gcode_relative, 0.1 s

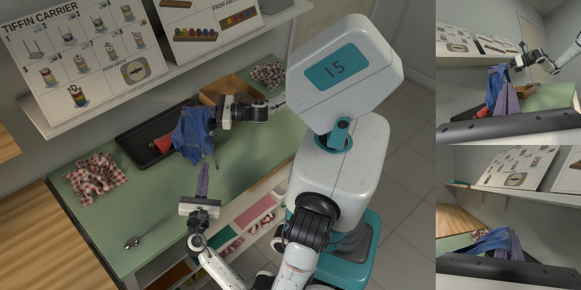R 579 -85 1029, 94 32 -9, 32 -95 4, 5. L 430 63 957, 34 -92 20, -93 -36 -7, 2. Base. Camera 51 764 1942, 29 -61 -74, -90 -43 0

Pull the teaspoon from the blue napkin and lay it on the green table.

T1 G91 G1 X-0.7 Y-1.2 Z0.3 A0.0 B0.1 C-0.5 S0.0
T2 G91 G1 X0.8 Y0.4 Z0.0 A0.0 B0.0 C0.5 S0.0
